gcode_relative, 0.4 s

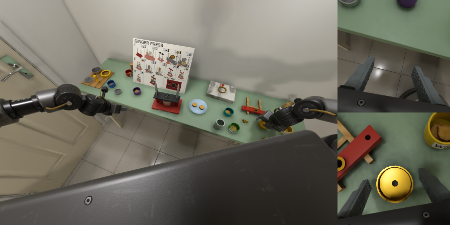R 283 -651 32, 20 -38 -90, -89 -46 0, 82. L 557 195 76, 46 -27 -85, -50 -87 0, 65. Base. Camera 118 -15 648, 51 -11 -85, -21 -98 0

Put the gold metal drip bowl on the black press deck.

T1 G91 G1 X0.2 Y0.3 Z-2.8
